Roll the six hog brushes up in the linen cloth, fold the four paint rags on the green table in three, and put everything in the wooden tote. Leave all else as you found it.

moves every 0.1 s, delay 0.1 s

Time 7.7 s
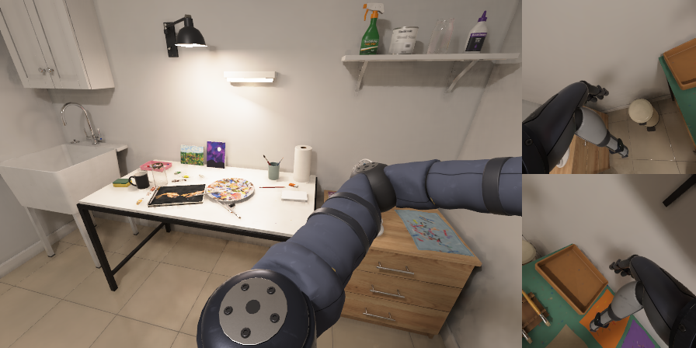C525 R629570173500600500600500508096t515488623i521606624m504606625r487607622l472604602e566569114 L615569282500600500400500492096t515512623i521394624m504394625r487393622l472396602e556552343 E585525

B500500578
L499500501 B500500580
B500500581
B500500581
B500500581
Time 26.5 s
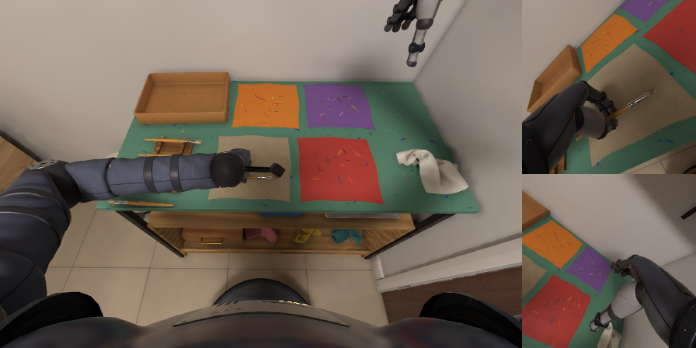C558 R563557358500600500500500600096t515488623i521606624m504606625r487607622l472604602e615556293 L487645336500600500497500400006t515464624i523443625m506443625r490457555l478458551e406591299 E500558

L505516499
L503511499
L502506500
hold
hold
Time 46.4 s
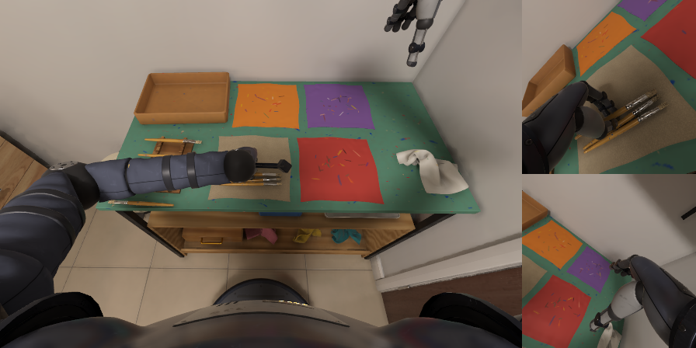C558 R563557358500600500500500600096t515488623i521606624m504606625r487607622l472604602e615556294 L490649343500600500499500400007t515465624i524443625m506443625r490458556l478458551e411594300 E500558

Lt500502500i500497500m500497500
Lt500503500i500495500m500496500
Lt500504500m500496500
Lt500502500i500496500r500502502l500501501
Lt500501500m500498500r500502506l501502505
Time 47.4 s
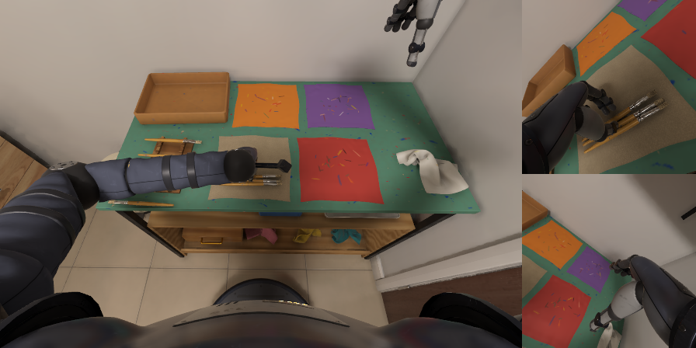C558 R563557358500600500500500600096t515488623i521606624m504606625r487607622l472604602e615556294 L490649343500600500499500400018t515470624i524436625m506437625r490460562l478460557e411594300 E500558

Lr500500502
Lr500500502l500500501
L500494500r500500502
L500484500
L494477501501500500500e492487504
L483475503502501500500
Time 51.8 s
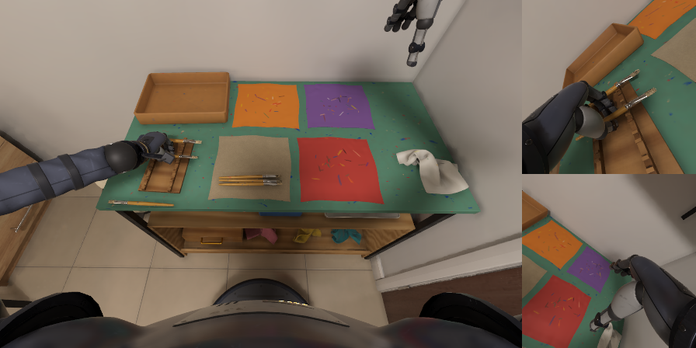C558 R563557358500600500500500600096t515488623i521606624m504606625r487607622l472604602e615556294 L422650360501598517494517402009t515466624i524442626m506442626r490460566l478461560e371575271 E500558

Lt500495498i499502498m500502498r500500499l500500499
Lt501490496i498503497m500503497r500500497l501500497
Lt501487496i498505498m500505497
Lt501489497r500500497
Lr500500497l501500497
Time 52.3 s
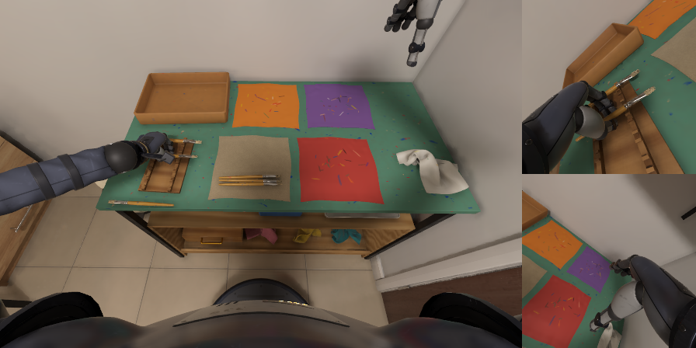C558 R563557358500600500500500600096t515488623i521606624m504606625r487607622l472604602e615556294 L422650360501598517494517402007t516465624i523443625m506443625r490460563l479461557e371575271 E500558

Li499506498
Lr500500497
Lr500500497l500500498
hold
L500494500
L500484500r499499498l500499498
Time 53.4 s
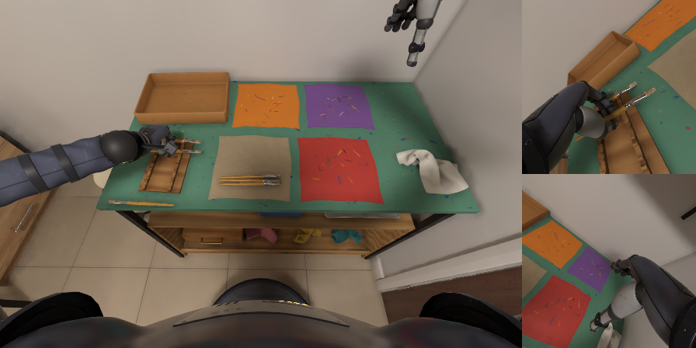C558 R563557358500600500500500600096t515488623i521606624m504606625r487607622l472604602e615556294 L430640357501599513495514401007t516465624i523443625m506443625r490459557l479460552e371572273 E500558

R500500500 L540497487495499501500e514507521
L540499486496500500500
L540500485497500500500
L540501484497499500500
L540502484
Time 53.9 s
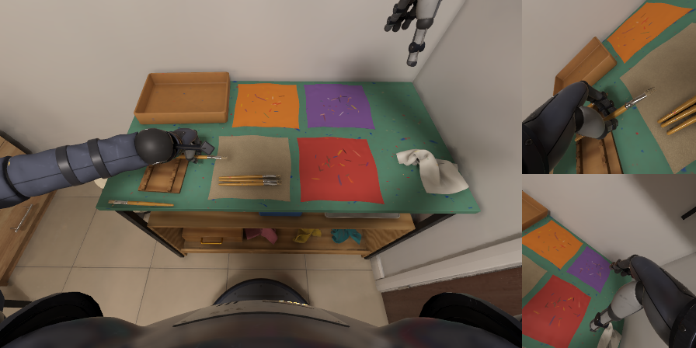C558 R563557358500600500500500600096t515488623i521606624m504606625r487607622l472604602e615556294 L451638349500600505496505400007t516465624i523443625m506443625r490458556l478459551e380577284 E500558

L540502485498500500500e525513520
L540503485498500500500e528512521
L539504487498499500500e530513519
L539505488e532515517
L536507490499500500500e532514515
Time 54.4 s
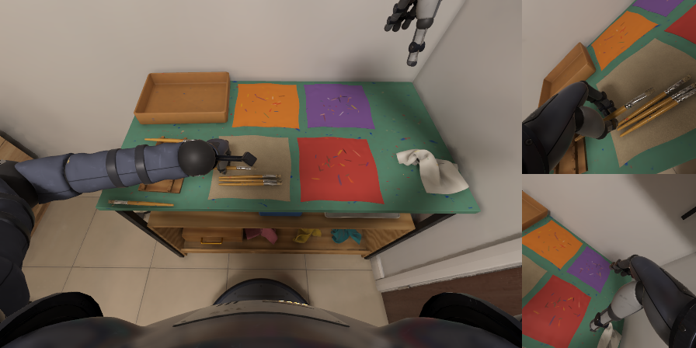C558 R563557358500600500500500600096t515488623i521606624m504606625r487607622l472604602e615556294 L474639341500600501497501400007t516465624i523443625m506443625r490458556l478459551e394585294 E500558

L532510493
L524512497
L515516499
L509516500500500500500
L505513500
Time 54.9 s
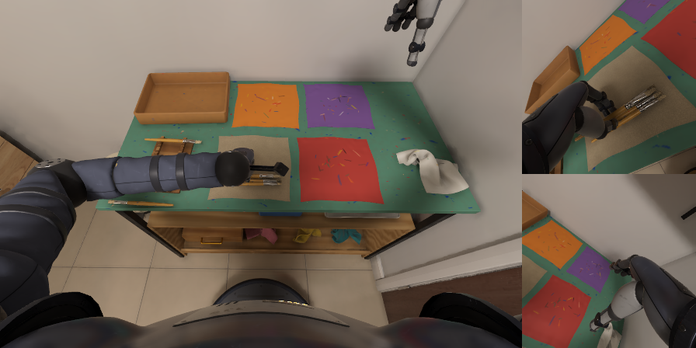C558 R563557358500600500500500600096t515488623i521606624m504606625r487607622l472604602e615556294 L489645338500600500497500400007t516465624i523443625m506443625r490458556l478459551e408592299 E500558

L503508500
hold
hold
L499500500
hold
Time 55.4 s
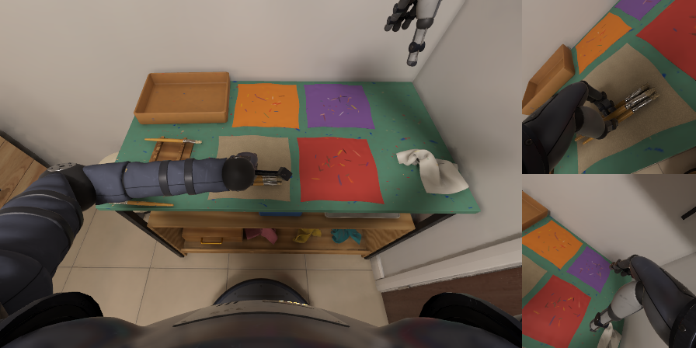C558 R563557358500600500500500600096t515488623i521606624m504606625r487607622l472604602e615556294 L490649338500600500497500400007t516465624i523443625m506443625r490458556l478459551e410594299 E500558

Lt500490496i500505498r500499500l500499500
Lt500492498i500504499m499503499
Lt500497500i500501500m500501500r499500500l500500501
Lt500501500i499499500m500499500r500501500l500501500
Lt500502500i499498500m500498500
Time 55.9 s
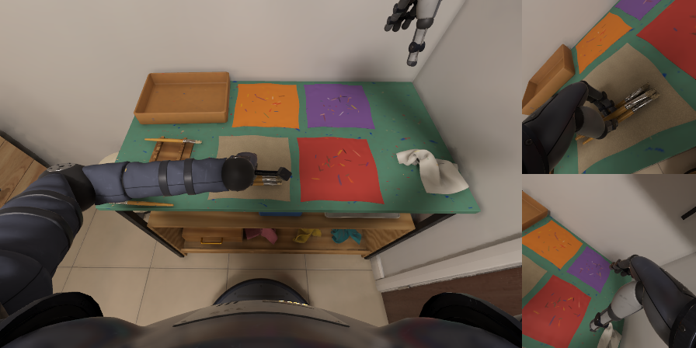C558 R563557358500600500500500600096t515488623i521606624m504606625r487607622l472604602e615556294 L490649338500600500497500400007t515465624i524443626m506443625r490457556l478458551e409594299 E500558

Lt500503500i500497500m500497500
Lt500504500i500496500m500496500
Li500496500r500500501l501500501
Li500497500m500497500r500501504l501501503
Lr500501503
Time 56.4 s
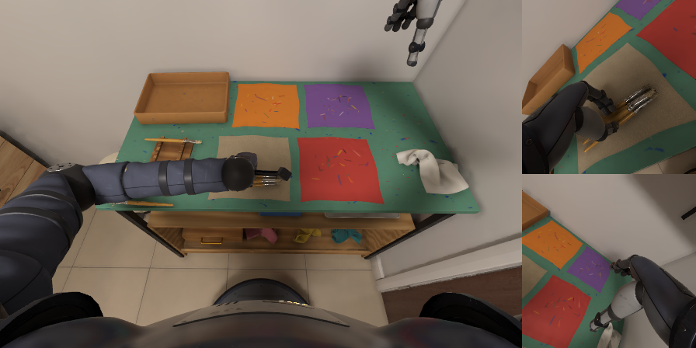C558 R563557358500600500500500600096t515488623i521606624m504606625r487607622l472604602e615556294 L490649338500600500497500400017t515470624i523438626m506438625r490458557l478459551e410594299 E500558

Lr500501506l501501506
Lr500501505l500500504
Lr500500504l500501503
Lr500500502l500500502
Lr500500502
Ll500500502
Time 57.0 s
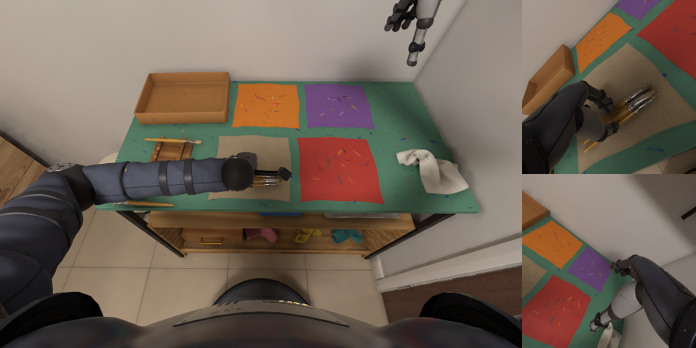C558 R563557358500600500500500600096t515488623i521606624m504606625r487607622l472604602e615556294 L490649338500600500497500400019t515470624i523437626m506436625r490460564l478461558e409594299 E500558

L500498500r500500502
L500489500
L498479501e497489505
L490475505501500500500l501500500e489485504
L479477510502500500500e481484499
L470483515502501500500e473484493
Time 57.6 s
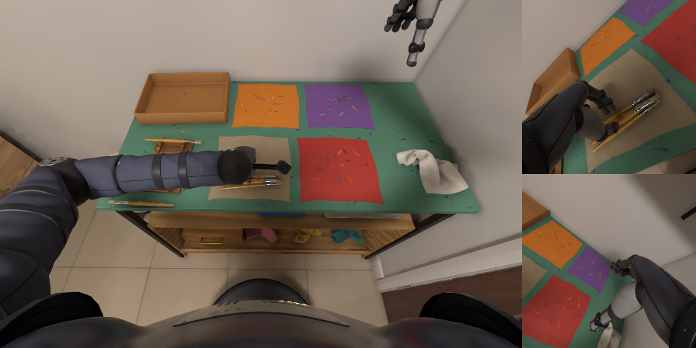C558 R563557358500600500500500600096t515488623i521606624m504606625r487607622l472604602e615556294 L488642339500600501497501400019t515470624i523437626m506436625r490460566l478461559e407590300 E500558

L465489518502501500500e470485489
L463494520503500500500e471487487
L463498522503501500500e473487486
L465499524503501500500
L467499527504500500500
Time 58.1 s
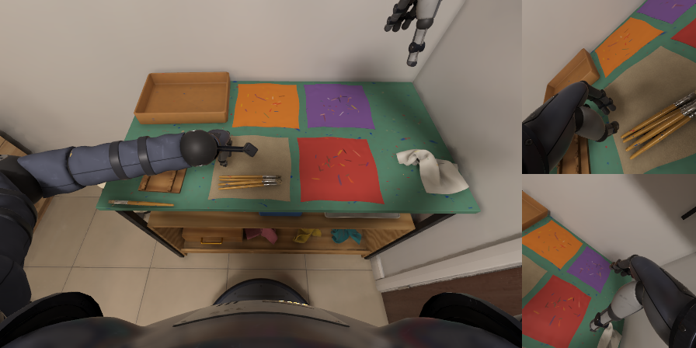C558 R563557358500600500500500600096t515488623i521606624m504606625r487607622l472604602e615556294 L472636348500600505496505400019t515470624i523437626m506436625r490460566l479461559e392582295 E500558

L468500528504500500500
L468501529504501499500
L469501529504501499500
L468500528504500500500e491492494
L467500526504500500500e491491494
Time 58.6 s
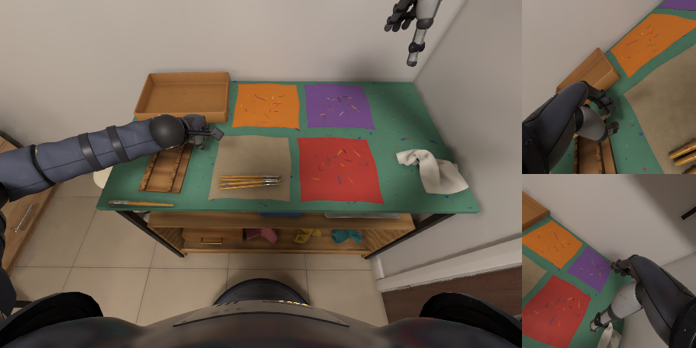C558 R563557358500600500500500600096t515488623i521606624m504606625r487607622l472604602e615556294 L454636363501599512495512401019t515470624i523437626m506436625r490460566l479461559e384578289 E500558

L465501523e491492493
L464502517502500500500e490493491
L464502511
L469507504501500500500
L476512500
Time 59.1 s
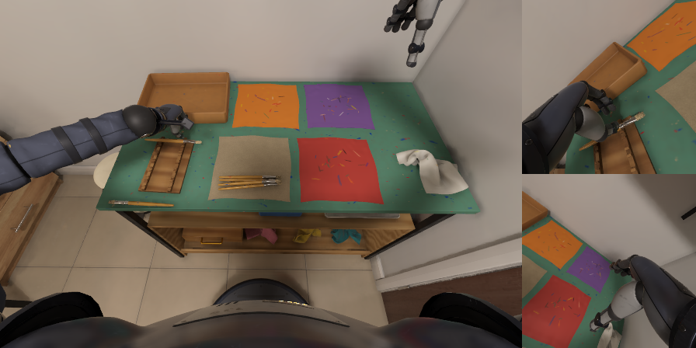C558 R563557358500600500500500600096t515488623i521606624m504606625r487607622l472604602e615557293 L432638376501599517494517402019t515470624i523437626m506436625r490460566l479461559e379574285 E500558

L481514499
L486512500
L493507500
L498502500
hold
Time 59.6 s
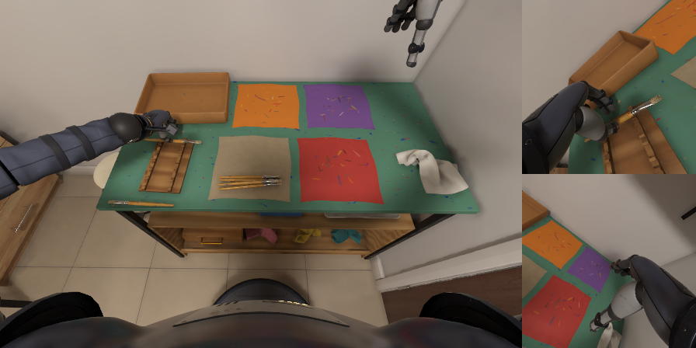C558 R563557358500600500500500600096t515488623i521606624m504606625r487607622l472604602e615557293 L423644376501599517494517402019t515470624i523437626m506436625r490460566l479461559e377575281 E500558

hold
L500505500
L500509500
L500511499
L500510500
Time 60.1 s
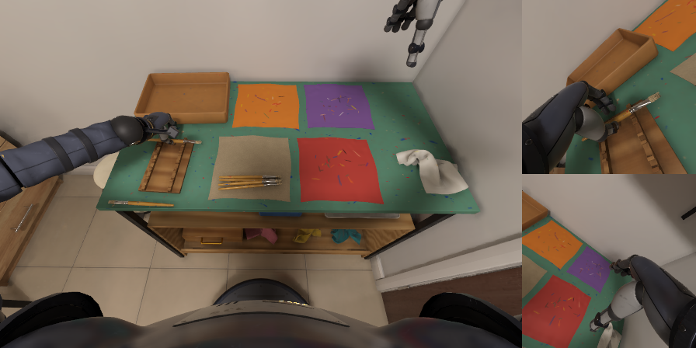C558 R563557358500600500500500600096t515488623i521606624m504606625r487607622l472604602e615557293 L423646376501599517494517402019t515470624i523437626m506436625r490460566l479461559e377576281 E500558

L500509500
L500507500
L501504500
hold
hold
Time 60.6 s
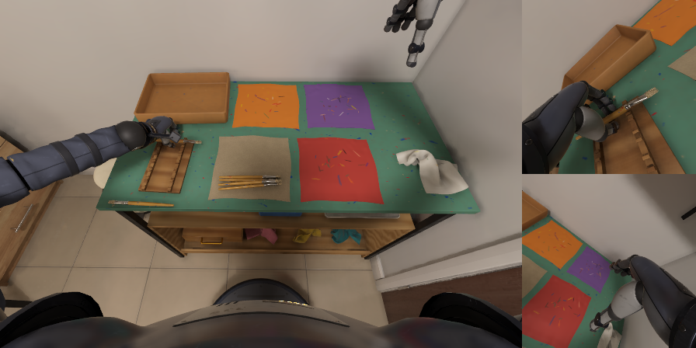C558 R563557358500600500500500600096t515488623i521606624m504606625r487607622l472604602e615557293 L423650376501599517494517402019t515470624i523437626m506436625r490460566l479461559e379578281 E500558

hold
Lt500495500i500506500m500505500
hold
Lt500495500i500506500m500505500
Lt500495500i500506500m500505500
Lt500500499i500501500m500505500
Lt500497499i500503499m500501499
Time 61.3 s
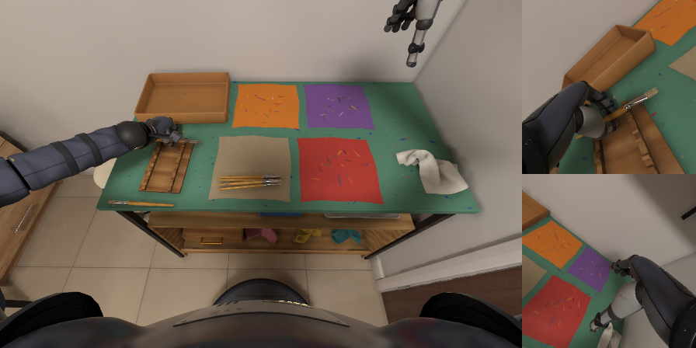C558 R563557358500600500500500600096t515488623i521606624m504606625r487607622l472604602e615557294 L423650376501599517494517402009t515466625i524442626m506441626r490460566l479461559e379578282 E500558

Lt501492497i499504498m500502498r500500498l500500499
Lt501487496i499506497m500503497r500500497l500500497
Lt501487496m500505498
Lr500500497
Lr500500497l501499498
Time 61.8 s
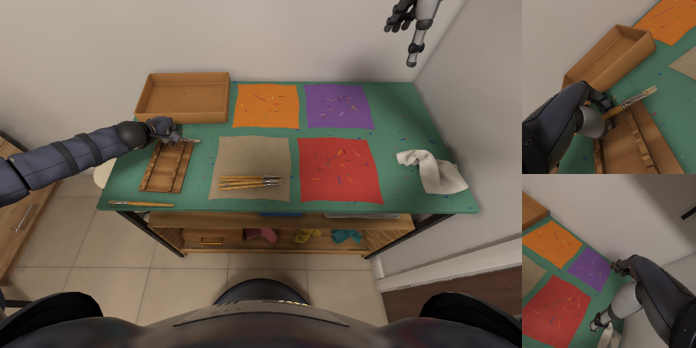C558 R563557358500600500500500600096t515488623i521606624m504606625r487607622l472604602e615557293 L423650376501599517494517402000t516458622i523447624m506445624r490460564l479461557e379578281 E500558

Ll501499498
Lr500500497l501499498
L500494500t500503503i501500502m500502502r500500505l500501504
L500483500
L506476496499500500500t500502502i500502501m500503501
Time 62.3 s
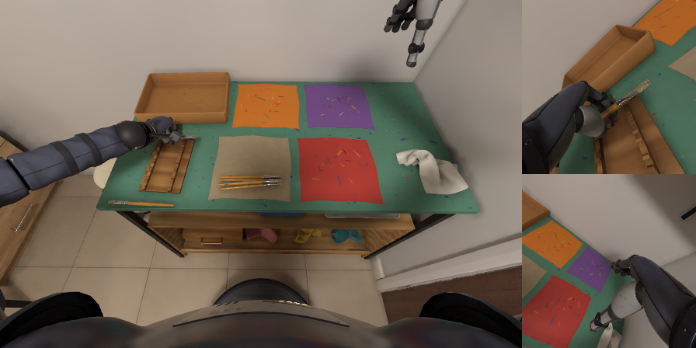C558 R563557358500600500500500600096t515488623i521606624m504606625r487607622l472604602e615556293 L423649376501599517494517402000t515457622i523447624m507447624r491460561l479460555e378578281 E500558

L518477489497500500500t500499501m500501500e497488503
L529482484495499500500t500496499i499504499m500503499
L535488481494499501500t501491497i499505498m499505498r500500497l500500498
L538494479494500501500t501488496i499506498m499506497
L539497478495500500500t501489496l501500497
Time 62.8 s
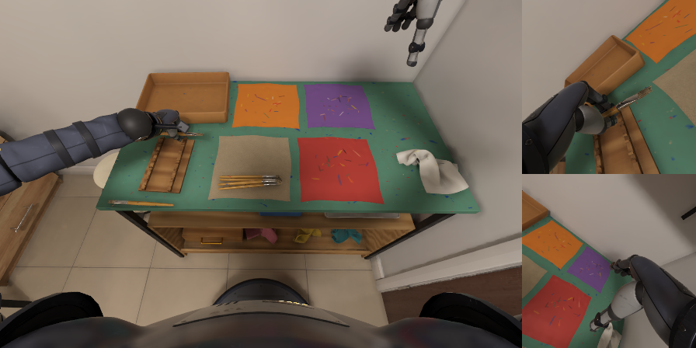C558 R563557358500600500500500600096t515488623i521606624m504606625r487607622l472604602e615556294 L434638370500599511495511401000t515459624i524449625m507449625r491460566l479461559e378573284 E500558

L539499478496500500500m500505497r499500497l501499497
L538500478497500500500i498506498e513505513
L537501477498499500500r500500497l500500498
L537501476498499500500r500500497l500500498
L537502476497500500500m499505498l500500498
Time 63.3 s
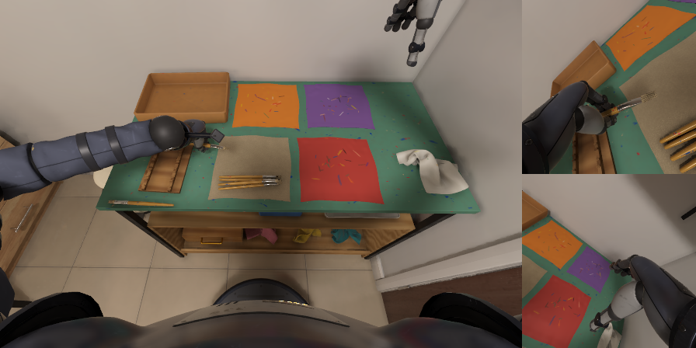C558 R563557358500600500500500600096t515488623i521606624m504606625r487607622l472604602e615556294 L456638357500600505496505400000t515458624i524449626m507450625r490460561l479460555e385577290 E500558

L537503477r500499497l500499498
L538504478498500500500l500499498e525512515
L538505480t501489496r500499498e528512515
L537506484499500500500r500499499l500499499e529512514
L534508488l500499499
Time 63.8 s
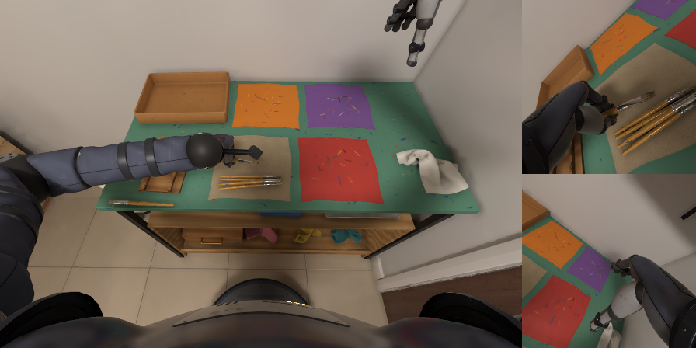C558 R563557358500600500500500600096t515488623i521606624m504606625r487607622l472604602e615556294 L474639346500600501496501400000t515458624i524449626m506451625r490459557l479459552e397584297 E500558

L527511494499500500500r499499499
L518516498r499499499
L510516500
L506514500r500499499
L503509499
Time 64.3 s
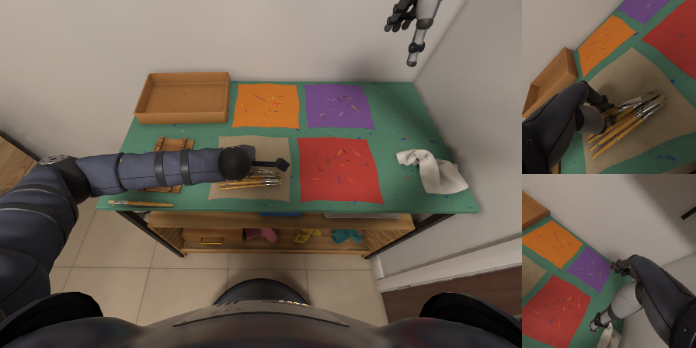C558 R563557358500600500500500600096t515488623i521606624m504606625r487607622l472604602e615556294 L489647342500600500497500400000t515458624i524449626m506451625r490458556l478458551e409591301 E500558

hold
L500500500
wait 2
Lt501495498i499503499m500503499
Lt499500500i500501500m500501500
Lt500501500i500498500m500498500
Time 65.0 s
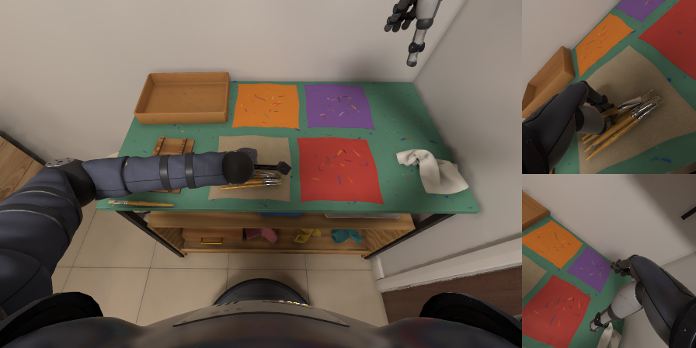C558 R563557358500600500500500600096t515488623i521606624m504606625r487607622l472604602e615556294 L490649341500600500496500400000t515458624i524449626m506451625r490457556l478458551e410592300 E500558

Lt500502500i500497500m500497500
Lt500503500i501494501m500495500
Lt500508500i500491500m500490500r500501502l500501501
Lt500510500i500489500m500488500r500502506l501503503
Lm500490500r500501504l500501504
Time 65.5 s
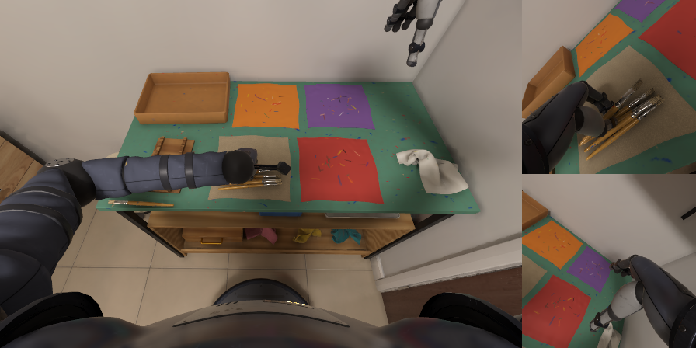C558 R563557358500600500500500600096t515488623i521606624m504606625r487607622l472604602e615556294 L490649341500600500496500400006t515464624i524442626m506443625r490458557l478459551e410592300 E500558

Lt500505500r500503504l500501503
Lr500501505l500500506
hold
Lt500501500
Lr500500502
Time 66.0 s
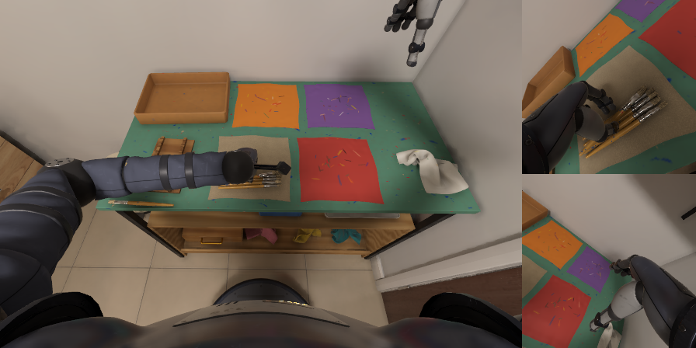C558 R563557358500600500500500600096t515488623i521606624m504606625r487607622l472604602e615556294 L490649341500600500496500400020t515471624i524435626m506435625r490460565l478461559e410592300 E500558

Lr500500501
hold
hold
L500490500
L498479500
L489475498e488486502
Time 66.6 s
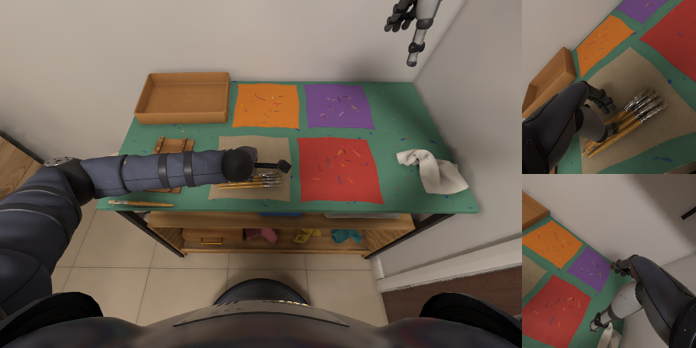C558 R563557358500600500500500600096t515488623i521606624m504606625r487607622l472604602e615556294 L490646341500600500497500400021t515471624i524435626m506435625r490460566l478460559e410591301 E500558

L479477495e478484498
L469483492e470486490
L462490490e464488482
L459495490e463488478
L459498489e464488475
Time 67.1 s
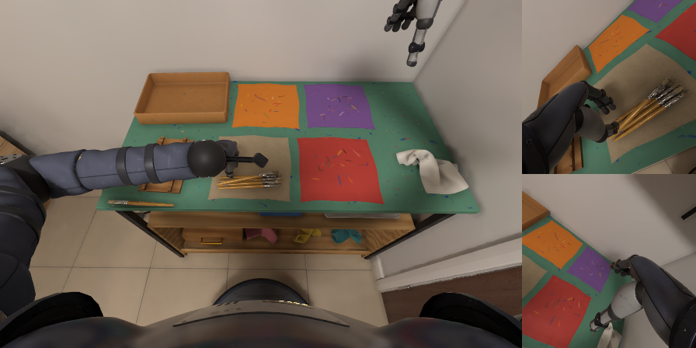C558 R563557358500600500500500600096t515488623i521606624m504606625r487607622l472604602e615556294 L475637338500600500496500400021t515471624i524435626m506435625r490460566l478460559e397584297 E500558

L460500488e465487472
L460501488500501500500
L460501488
L460500488
L460501487
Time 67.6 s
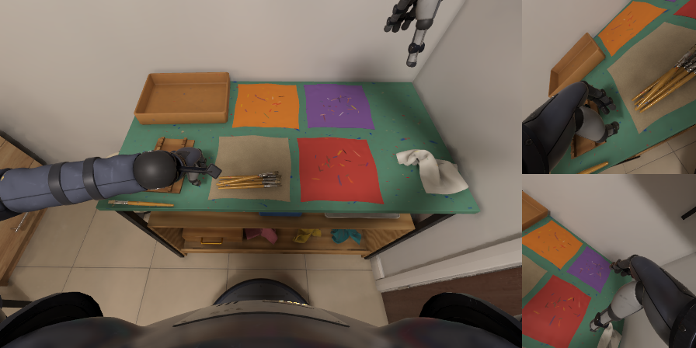C558 R563557358500600500500500600096t515488623i521606624m504606625r487607622l472604602e615556294 L453637331500600500496500400021t515471624i524435626m506435625r490460566l478460559e377577280 E500558

L460501487
L460501488500501500500
L460502489
L460502489
L460503490
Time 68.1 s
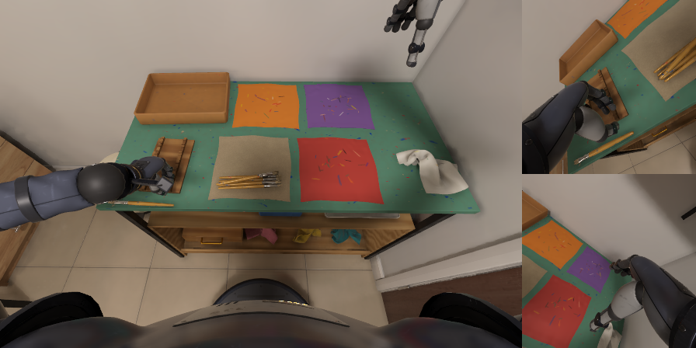C558 R563557358500600500500500600096t515488623i521606624m504606625r487607622l472604602e615557294 L430638324500600500495500400021t515471624i524435626m506435625r490460566l478460559e364566260 E500558

L461505492
L465509493
L472513495
L479517497
L485517498
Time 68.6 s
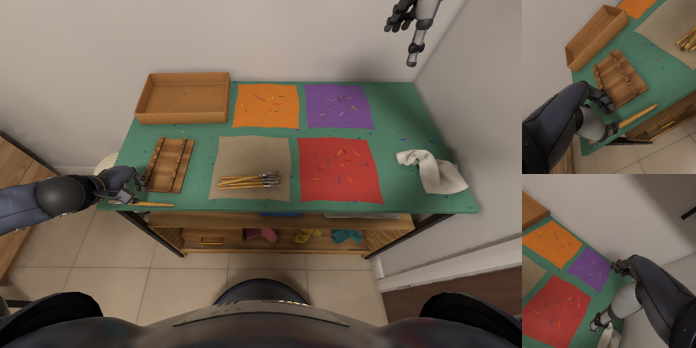C558 R563557358500600500500500600096t515488623i521606624m504606625r487607622l472604602e615556294 L413641321501600500495500400021t515471624i524435626m506435625r490460566l478460559e360556245 E500558

L489514499
L494507499
hold
L500500500
hold
hold
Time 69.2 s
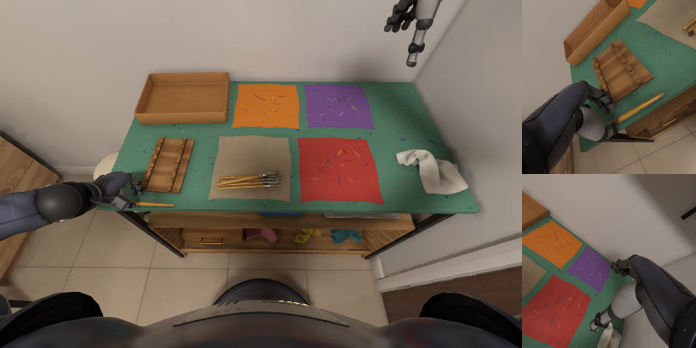C558 R563557358500600500500500600096t515488623i521606624m504606625r487607622l472604602e615556294 L408647320500600500495500400021t515471624i524435626m506435625r490460566l478460559e360556244 E500558

L500503500
L500505500
L500507500
L501508500
L500508500
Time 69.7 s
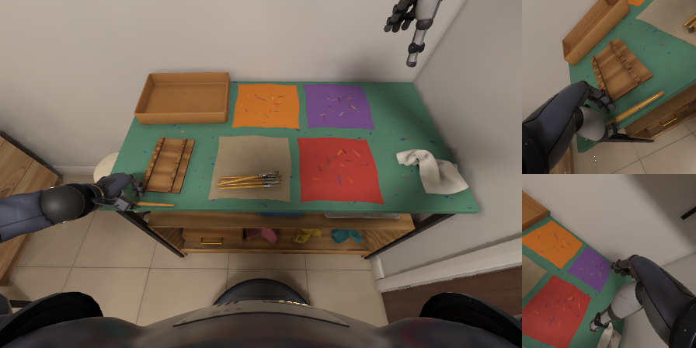C558 R563557358500600500500500600096t515488623i521606624m504606625r487607622l472604602e615556294 L408650320500600500495500400021t515471624i524435626m506435625r490460566l478460559e360557245 E500558

L500507500
L500506499
L500504499
L500502500
hold
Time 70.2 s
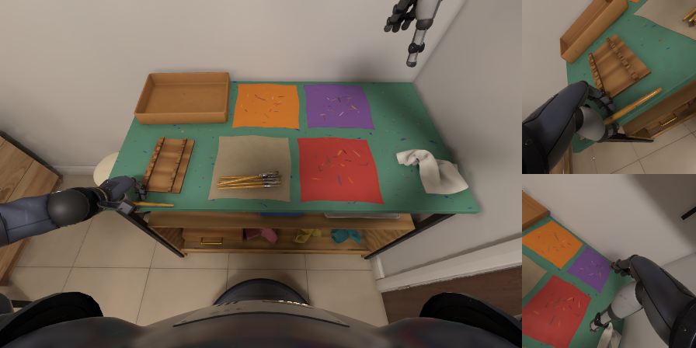C558 R563557358500600500500500600096t515488623i521606624m504606625r487607622l472604602e615556294 L408653320500600500495500400021t515471624i524435626m506435625r490460566l478460559e361559246 E500558

hold
Li500500499
hold
hold
L499501500
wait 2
Lt500496500i500502500m500504500
Li500503500m500505500
Lt500496500
Lt500496500i500503500m500505500
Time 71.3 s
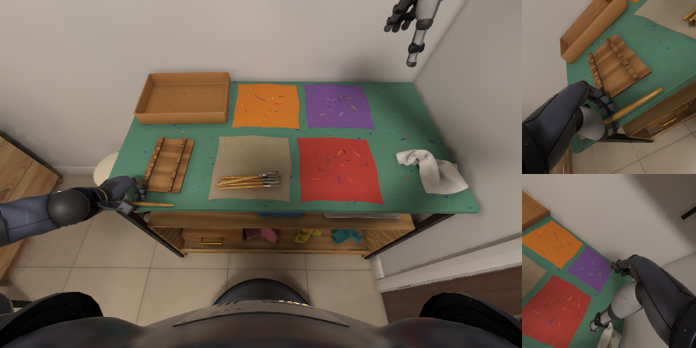C558 R563557358500600500500500600096t515488623i521606624m504606625r487607622l472604602e615556294 L408653320500600500495500400016t515469624i524437625m506437625r490460566l478460559e361559247 E500558

Lt500496500i500503500m500505500
Lt500496500i500503500m500505500
Lt500501500i500503501m500506500
L500501499i500504501m500501500
Li500505500m500500499
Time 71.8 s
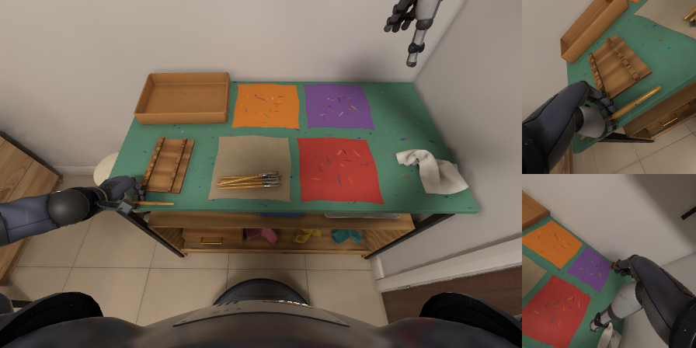C558 R563557358500600500500500600096t515488623i521606624m504606625r487607622l472604602e615556294 L408653320500600501495501400009t515466625i524441625m507442626r490460566l478460559e361559247 E500558

Lt500498500i500503500m500502499
Lt500493498i499502498m500505498
Lt501488497i499504498m499507498r500500497l501500498
Lt501489497
Lt501491497r500500497l501499497
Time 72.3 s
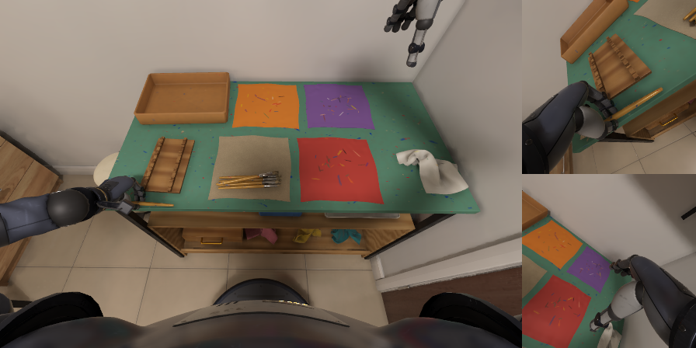C558 R563557358500600500500500600096t515488623i521606624m504606625r487607622l472604602e615556294 L408653320500600500495500400008t515466625i524443626m507443625r490460566l478460559e361559246 E500558

Lr500500497
Lr500500497l501500498
Lr500500497l500500498
hold
L500499500r500499497l500500498
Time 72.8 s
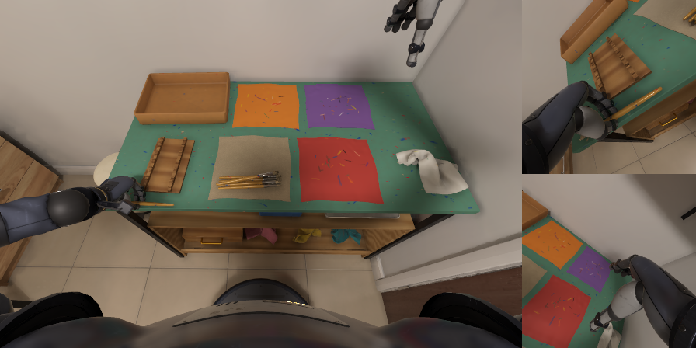C558 R563557358500600500500500600096t515488623i521606624m504606625r487607622l472604602e615556294 L408653320500600500495500400007t515466624i524443625m506444626r490460561l479460555e361559246 E500558

L500497500
L500495500r500499498l500499498
L500494500
L501494501
L501494501t500492498i499504499r500499499l500499498
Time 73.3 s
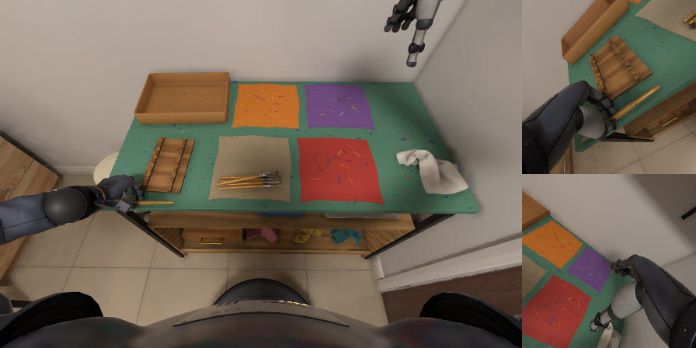C558 R563557358500600500500500600096t515488623i521606624m504606625r487607622l472604602e615556294 L408651320500600500495500400005t516465624i524444625m506445625r490459557l478459552e361558246 E500558

L500494501
L500495501
L500496500r499499499
L500497500
hold
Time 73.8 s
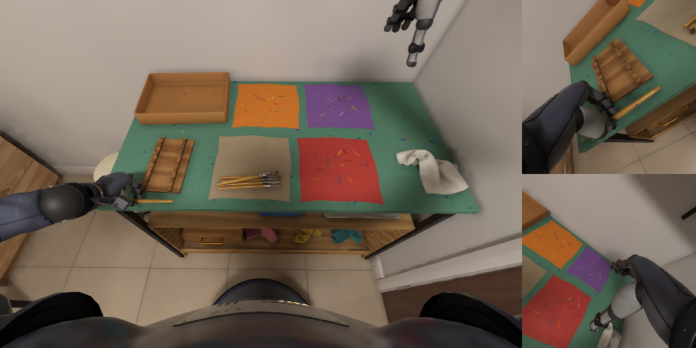C558 R563557358500600500500500600096t515488623i521606624m504606625r487607622l472604602e615556294 L408648320500600500495500400004t515464624i524444625m506445625r490458556l478458551e360557245 E500558

L500499500r500499500
Lt500497499i500502499
Lt500503502i501501501m501500501r500502510l501503509
Lt500502502i501502501m501501501
Lt500501502i500502501
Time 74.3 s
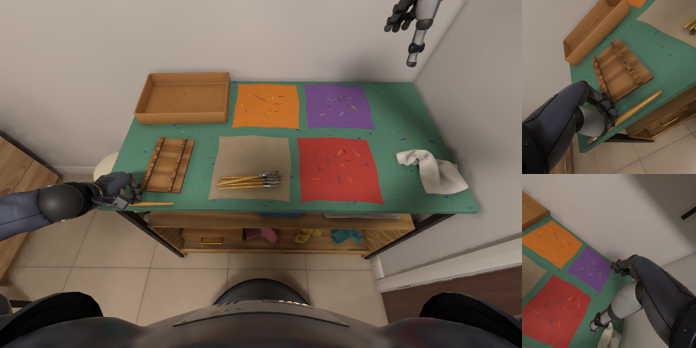C558 R563557358500600500500500600096t515488623i521606624m504606625r487607622l472604602e615556294 L408648320500600500495500400000t515459623i524447625m506448624r490459561l479460555e360557245 E500558

L500499500t500497501r500500503
L500496499500498500500t500499500
Lt500494498i499504499m499504499r500500499l500500499
L500498500t501491496i499505498m499505498r500500497l501500497
Li499505498
